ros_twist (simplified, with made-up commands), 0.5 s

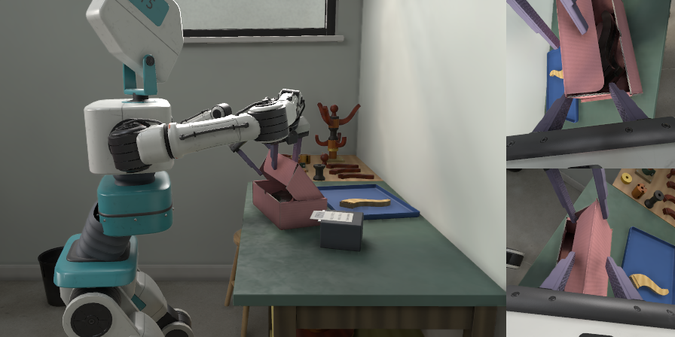R 520 129 970, 11 55 -83, 98 8 18, 64. L 497 252 939, 58 -41 -70, -78 -5 -62, 77. Base. Camera 92 -1241 1270, 22 95 -22, 97 -23 -1

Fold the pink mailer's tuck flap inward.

right_twist: {linear: {x: 0.000, y: 0.000, z: 0.000}, angular: {x: 0.01, y: 0.00, z: 0.01}}
right_gripper: {position: 0.038}
left_twist: {linear: {x: 0.000, y: 0.000, z: -0.001}, angular: {x: 0.00, y: 0.00, z: 0.00}}
left_gripper: {position: 0.071}
cmd_vel: {linear: {x: 0.000, y: 0.000}, angular: {z: 0.000}}
